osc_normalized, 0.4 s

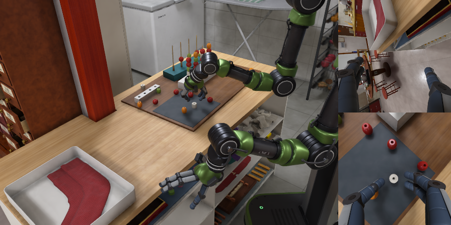R 505 -277 71, -3 -38 -92, -98 -16 9, 41, tips 0 -30 145, 12 28 146, -12 28 146. L 593 353 102, 78 20 -60, -58 -15 -80, 126, tips 0 75 145, 12 -74 147, -12 -74 147. Base. Camera 581 1011 861, 3 -83 -56, -100 0 -6

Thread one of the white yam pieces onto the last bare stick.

[0.003, -0.006, -0.083, 0.000, 0.000, 0.000, 0.50, 0.000, 0.032, 0.000, 0.000, -0.026, 0.000, 0.000, -0.025, 0.000, 0.000, 0.000, 0.000, 0.000, 0.000, 0.000, -1.00, 0.000, 0.000, 0.000, 0.000, 0.000, 0.000, 0.000, 0.000, 0.000, 0.000, 0.000, 0.000]
